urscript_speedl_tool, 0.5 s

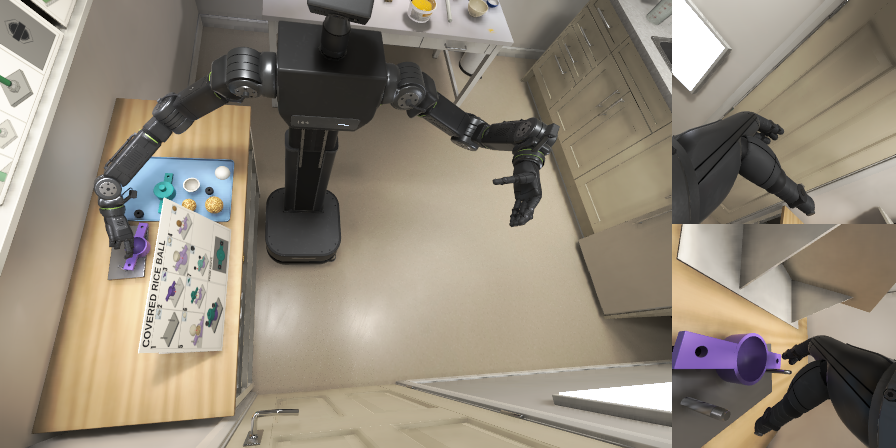R -541 1077 326, -42 83 -37, 67 1 -74, 81, tips 12 -8 104, 20 85 106, 5 87 105, -8 34 56, -18 33 50. L 466 558 306, -85 2 -52, -51 -20 83, 81, tips 13 10 103, 18 -89 104, 3 -89 105, -11 -90 102, -24 -88 86. Base. Camera 1161, 14 92 38, 99 -15 0

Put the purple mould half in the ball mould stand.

speedl(in_tool([0.051, 0.019, -0.015, 0.06, 0.03, 0.10]), a=5) # right
rq_move(2) # right
set_thumb([0.000, 0.000, 0.000]) # right
set_index([0.000, 0.000, 0.000]) # right
set_middle([0.000, 0.000, 0.000]) # right
set_ring([0.000, 0.000, 0.000]) # right
set_little([0.000, 0.000, 0.000]) # right
speedl(in_tool([0.000, 0.000, -0.001, 0.00, 0.00, 0.00]), a=5) # left
rq_move(0) # left
set_thumb([0.000, 0.000, 0.000]) # left
set_index([0.000, 0.000, 0.000]) # left
set_middle([0.000, 0.000, 0.000]) # left
set_ring([0.000, 0.000, 0.000]) # left
set_little([0.000, 0.000, 0.000]) # left
set_base([0.000, 0.000, 0.000])
